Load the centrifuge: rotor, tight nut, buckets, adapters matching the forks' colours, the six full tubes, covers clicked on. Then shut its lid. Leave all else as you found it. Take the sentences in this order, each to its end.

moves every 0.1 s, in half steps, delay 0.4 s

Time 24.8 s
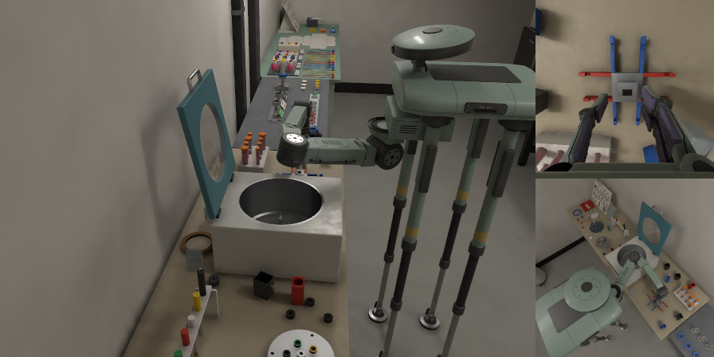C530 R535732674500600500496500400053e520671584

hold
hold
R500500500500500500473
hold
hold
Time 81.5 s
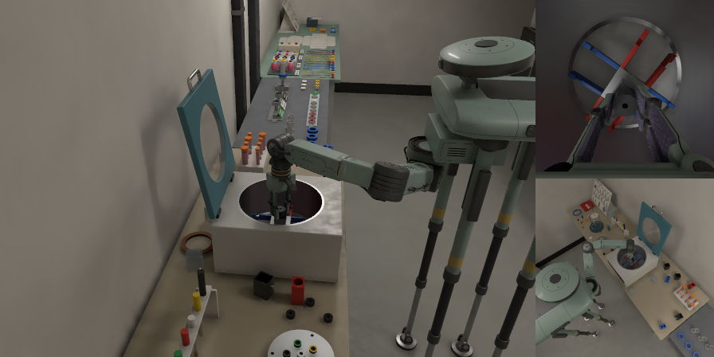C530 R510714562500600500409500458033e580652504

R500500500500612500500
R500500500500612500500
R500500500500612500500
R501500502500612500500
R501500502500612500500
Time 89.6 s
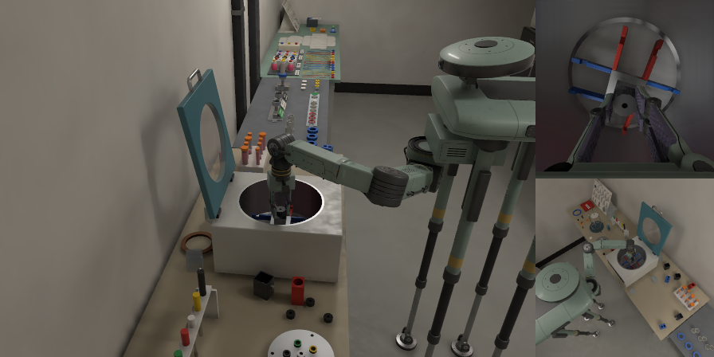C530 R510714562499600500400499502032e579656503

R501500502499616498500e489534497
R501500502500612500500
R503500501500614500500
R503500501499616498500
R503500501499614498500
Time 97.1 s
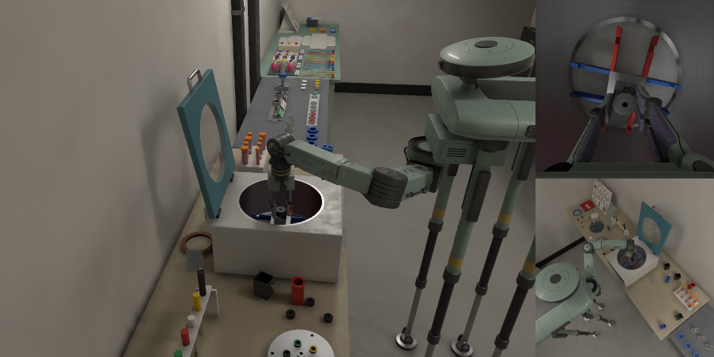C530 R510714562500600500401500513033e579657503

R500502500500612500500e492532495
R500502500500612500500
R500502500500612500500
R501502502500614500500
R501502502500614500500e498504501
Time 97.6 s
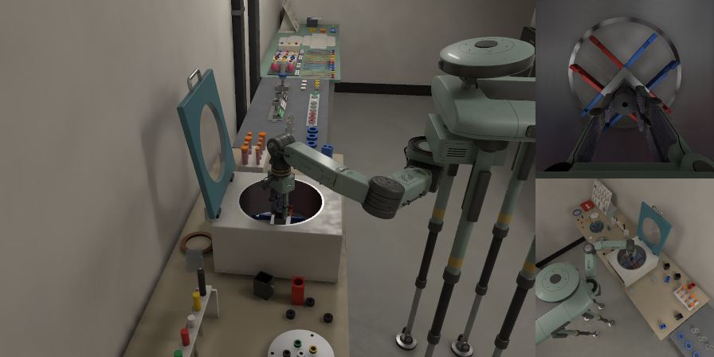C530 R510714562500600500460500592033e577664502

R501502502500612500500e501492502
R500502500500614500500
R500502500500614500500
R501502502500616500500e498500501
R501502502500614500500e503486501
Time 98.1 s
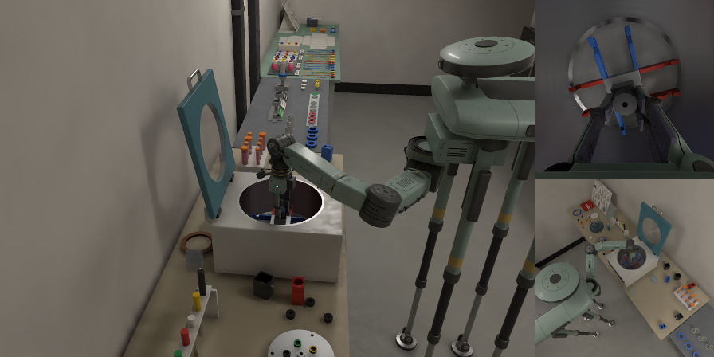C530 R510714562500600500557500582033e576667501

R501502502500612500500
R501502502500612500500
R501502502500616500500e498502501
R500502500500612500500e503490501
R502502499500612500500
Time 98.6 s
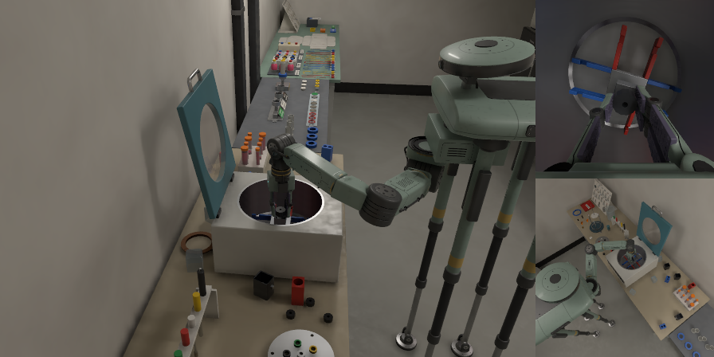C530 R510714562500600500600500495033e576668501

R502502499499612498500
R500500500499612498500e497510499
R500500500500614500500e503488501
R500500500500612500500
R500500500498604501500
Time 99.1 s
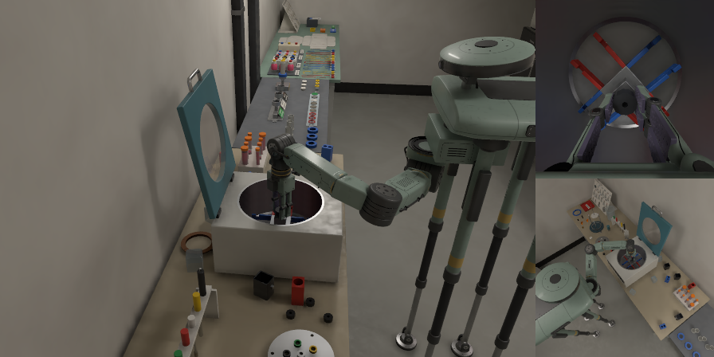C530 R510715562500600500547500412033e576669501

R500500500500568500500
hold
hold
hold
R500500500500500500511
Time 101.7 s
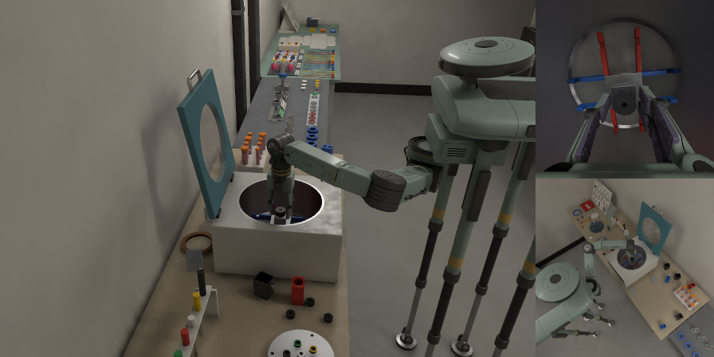C530 R510714562500600500600500496044e579655503

R500500500500390500500
R498500501500394500500e502490503
R500498500498394501500e499504498
R500500500500394500500
R500502500500392500500e500502500
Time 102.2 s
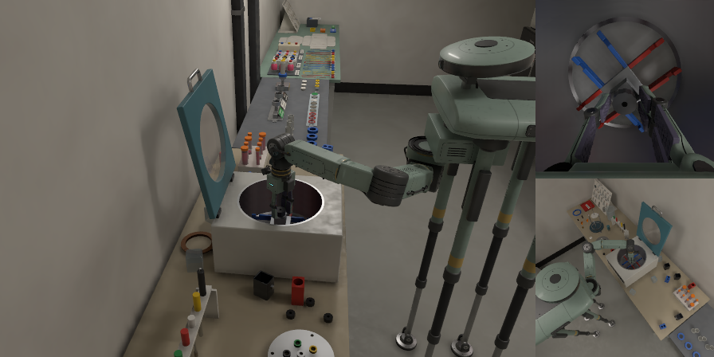C530 R510714562500600500558500582044e579655503

R500500500500390500500e501506497
R501500502500392500500
R500500500500392500500e501504497
R500500500500392500500e499506498
R500500500500394500500
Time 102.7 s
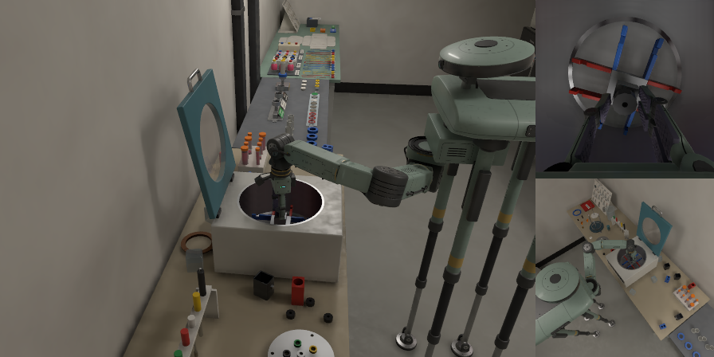C530 R510714562500600500465500594044e579655503

R500500500500414500500
R500498500500456500500
hold
hold
R500500500500500500476
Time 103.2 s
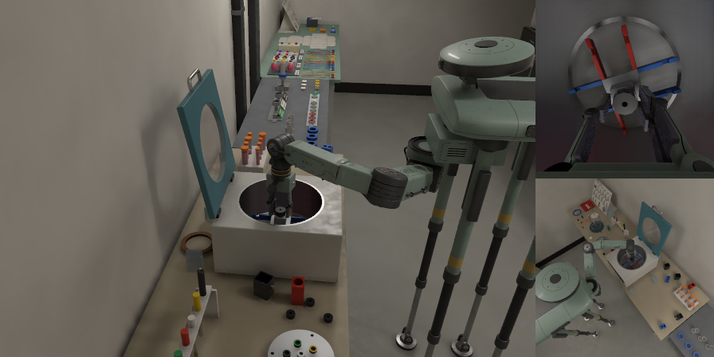C530 R510714562500600500403500525044e580653504

hold
hold
hold
hold
hold
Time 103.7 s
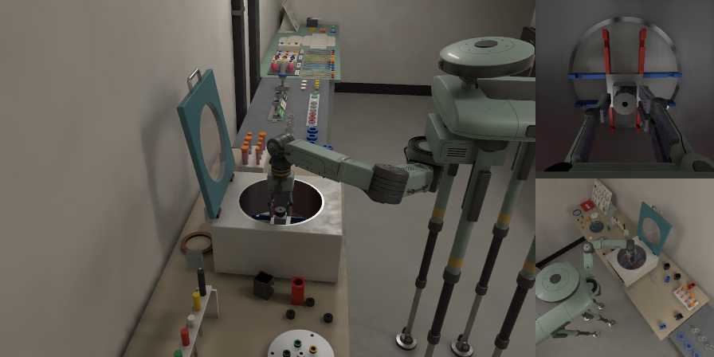C530 R510714562500600500401500514041e580652504

hold
hold
R500500500500524500500
R500500500500566500500
R500500500500596500500
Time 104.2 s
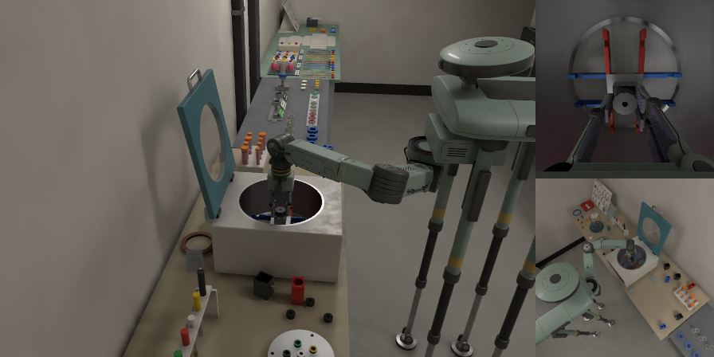C530 R510714562500600500401500514033e580652504

R500500500500604500500
R500500500500604500500
R500500500500608500500e491534493
R500500500500610500500
R500500500500608500500
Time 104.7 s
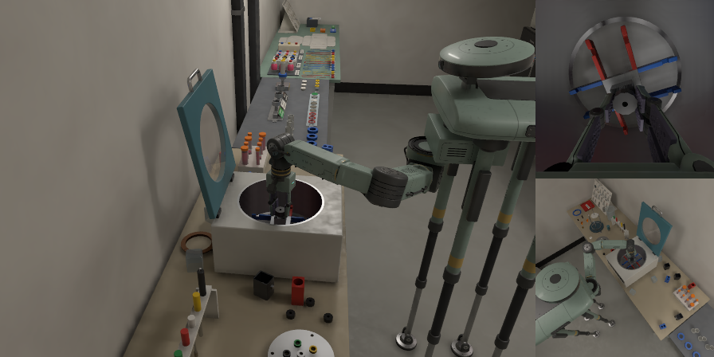C530 R510714562500600500419500559033e579657503

R500500500500608500500
R500500500500606500500
R501500502500608500500
R501500502500608500500
R501500502500608500500
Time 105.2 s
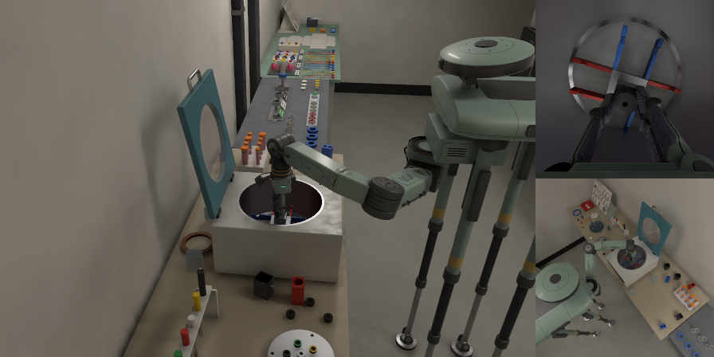C530 R510714562500600500503500600033e577664502

R501500502500610500500e499494503
R501500502500610500500
R503500501500612500500
R502500499499610498500
R502500496499612498500e501490502
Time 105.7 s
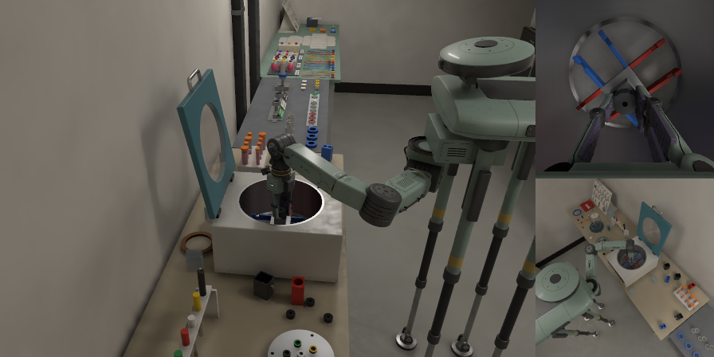C530 R510715562499600500583501556033e576668501

R500500500500588500500e505476501
R503498501500544500500
hold
hold
R501498497498502501515
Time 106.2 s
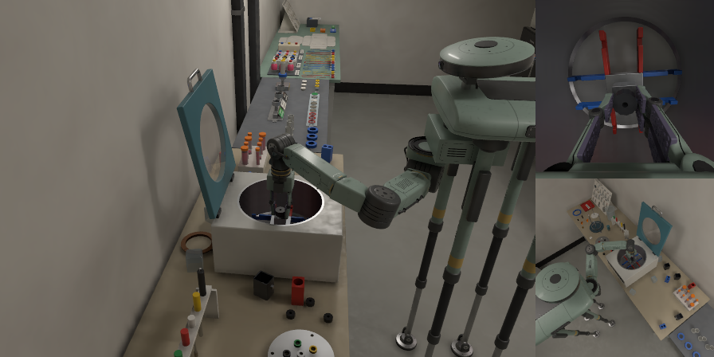C530 R510715562500600500593500463033e576667502

hold
hold
hold
hold
hold
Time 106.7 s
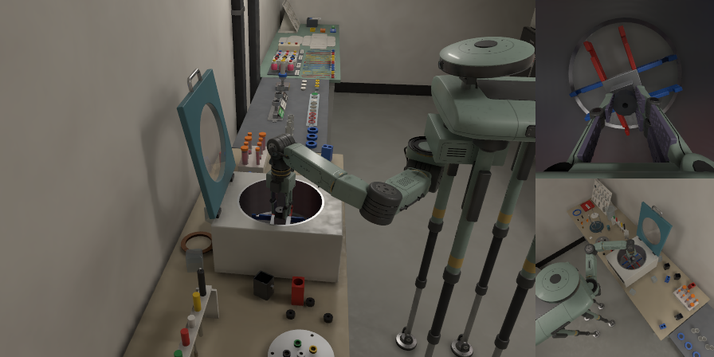C530 R510715562500600500588500453036e577666501

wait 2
R499478498500498500500
R498456492500494500500
R496446477500482500500
R491448461500470500510
R490462452502464499500
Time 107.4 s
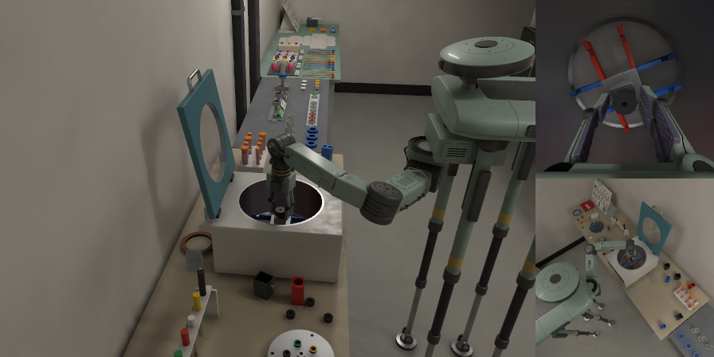C530 R510714562500600500588500453048e577666502

R489474451500462500500
R488482449500462500500
R488482452500462500500
R489480451500462500500
R489478451500462500500
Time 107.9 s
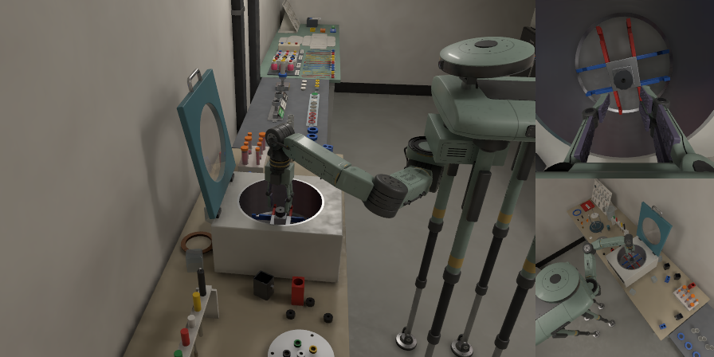C530 R508702553500600500596500474048e580659501

R486482450500462500500
R488486452498462501500
R489488451498462501500
R488492449500462500500
R487496447500462500500
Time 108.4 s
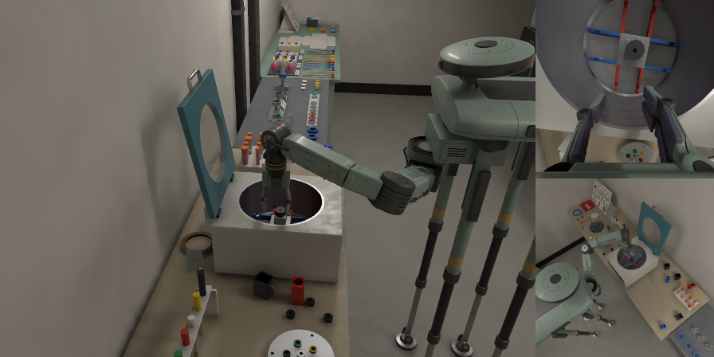C530 R505697540500600501600500508058e584656500

R488500449499462498500
R488500449498462501500
R488500449498462501500
R487500447500462500500
R488500449500462500500
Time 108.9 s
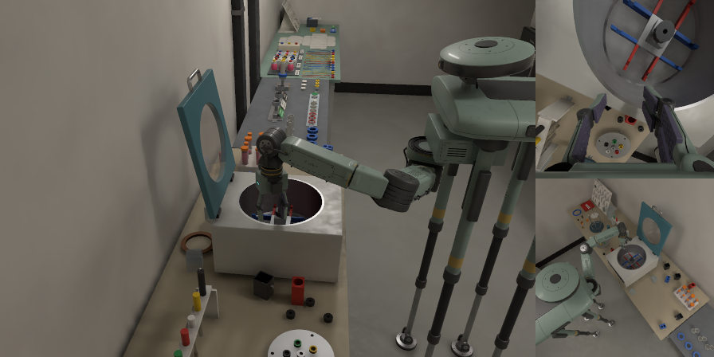C530 R502695527500600500591500542058e585654499

R488502449498462501500
R489508451498464501500
R489534453500466500500
R488566461500472500500
R492590475500482500500
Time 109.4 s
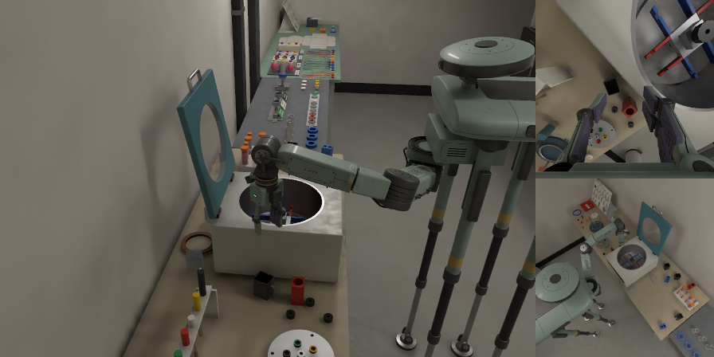C530 R499695513500600500571500571058e585654500

R498598489
R502588499
R500570500498500501500
R500542500
R501520502
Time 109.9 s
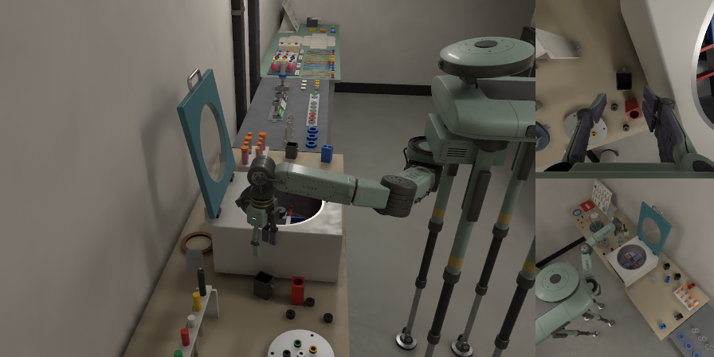C530 R496709504500600501552499586058e585662497

R500504500
hold
hold
hold
R500516500
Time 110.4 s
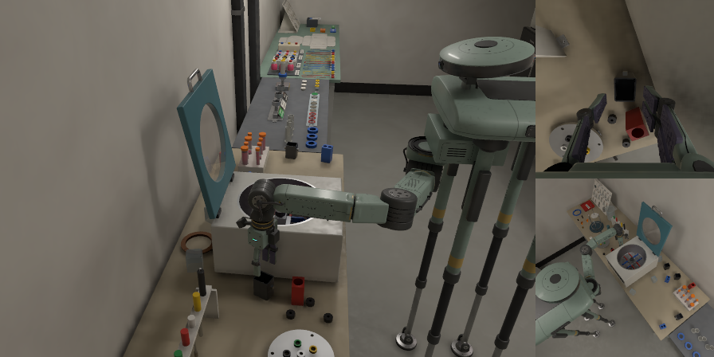C530 R496722504500600500552500586058e586667495

R500534500
R501548502
R501550502500502500500
R500548500
R500540500
R500524500
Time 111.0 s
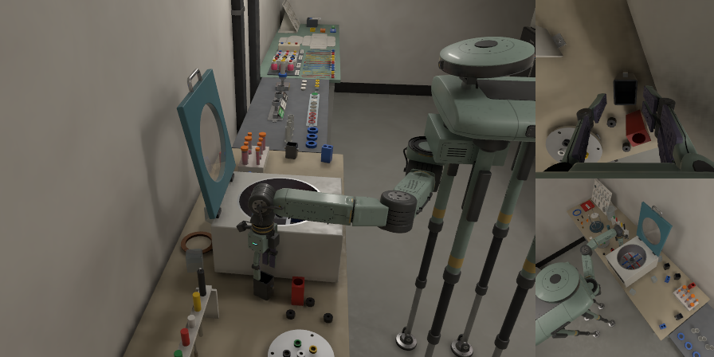C530 R496729504500600500552500586058e586670495

hold
hold
R500500500500500500473
hold
hold
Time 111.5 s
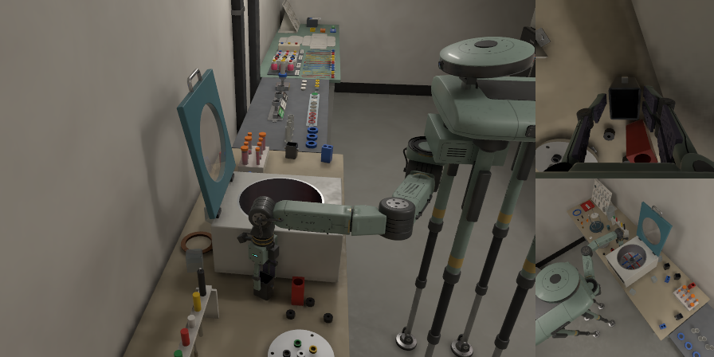C530 R496737504500600500552500585058e586674494

hold
hold
hold
hold
hold
hold
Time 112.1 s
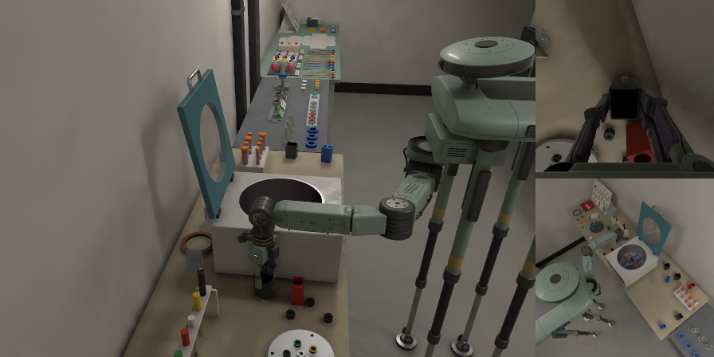C530 R496737504500600500552500585043e586674494

hold
R500474500
R500446500
R501414502500498500500
R503396505500496500500
R503388512500492500500
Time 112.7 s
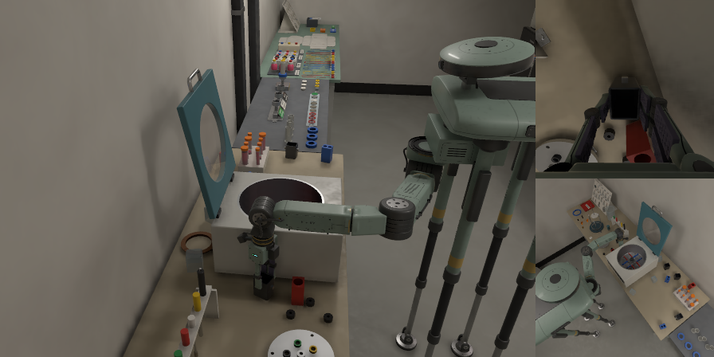C530 R496735504500600500552500585043e586673494

R505386516500490500500
R506390518500488500500
R509390523500486500500
R512394535500482500500
R517404548500480500500
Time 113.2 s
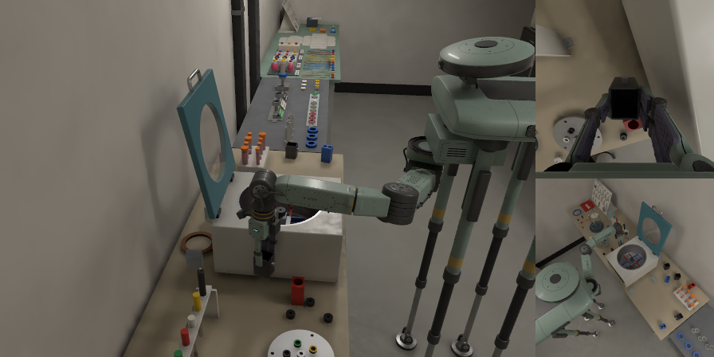C530 R497709506500600500548500588043e586660497

R526430571500478500500
R534460589501476497500
R538490599501476497500
R536514600502476499500
R530550582500480500500
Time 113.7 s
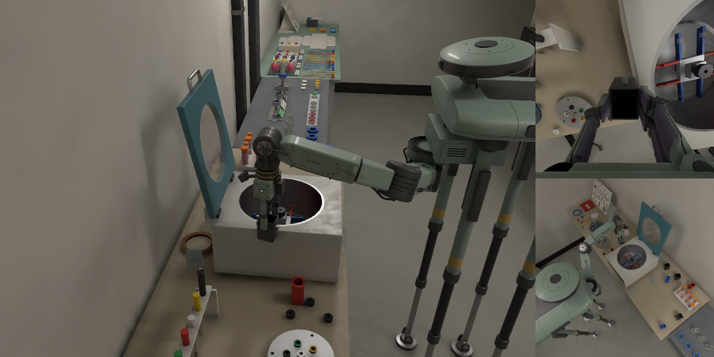C530 R501684517499600500533501594043e587647502

R520578558502484499500e499536479
R511588531e491562473
R503572512503496501500e494554478
R502546503
R501518502
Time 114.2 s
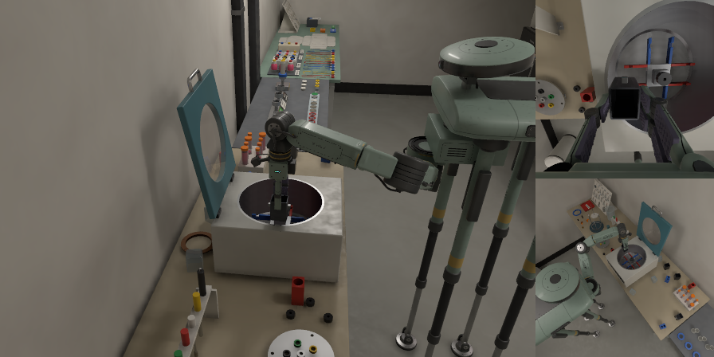C530 R510691539500600499514501599043e590646501

R500504500
R500502500
hold
R500500500
hold
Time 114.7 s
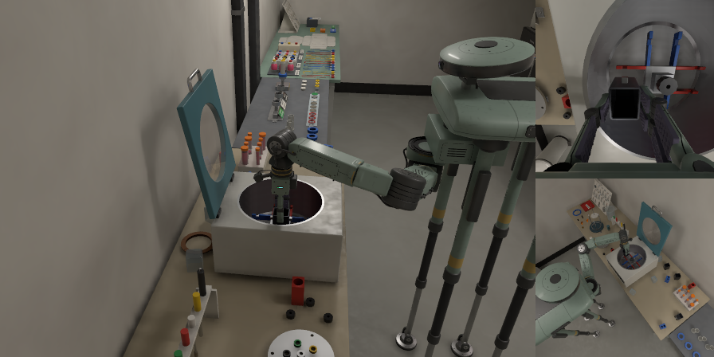C530 R510702541500600500512500599043e589653498

hold
R492518502499500498500
R483538503
R485544502
R494536501
R500520500
hold
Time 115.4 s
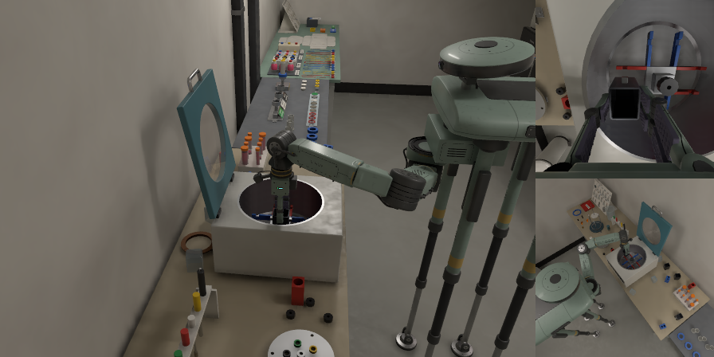C530 R509704541500600500513500599043e587655498

hold
hold
R500516500
R500534500
R500542500
